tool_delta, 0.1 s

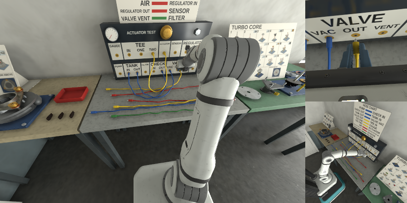R 208 358 733, -9 72 69, 99 0 14, 12. Base. Camera 1278, 0 69 72, 100 0 0

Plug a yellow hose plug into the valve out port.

R498500505500500500488 B500500500
